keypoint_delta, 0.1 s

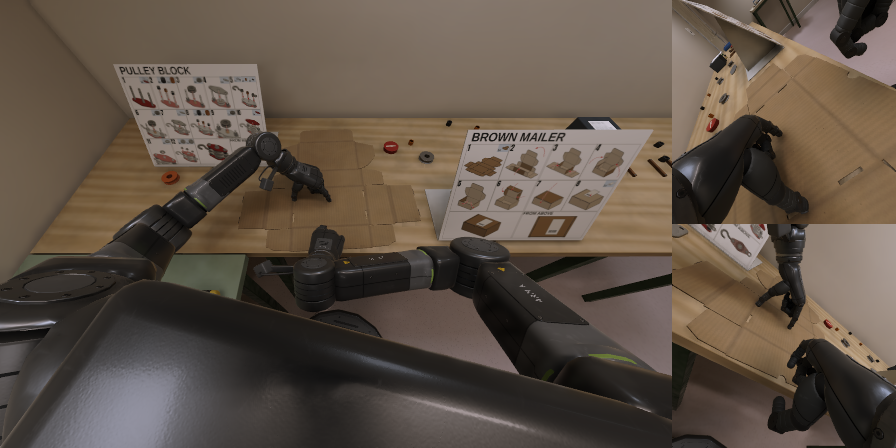R -36 551 232, 2 99 12, 10 -12 99, 29, tips 16 17 107, 16 78 108, 6 44 75, -10 40 66, -22 39 60. L -76 581 434, 1 100 0, -100 1 3, 69, tips 15 11 123, 16 -101 125, 6 -44 74, -10 -40 66, -21 -39 59. Base. Head 14 59. Camera 595, 0 86 50, 100 0 0

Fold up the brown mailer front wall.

R500500500500500505499501496t500500500i500500500m500500500r500500500l500500500 L492510496507499504490500497t501497501i501509502m500500500r500500500l500500500 B500500500 E500500
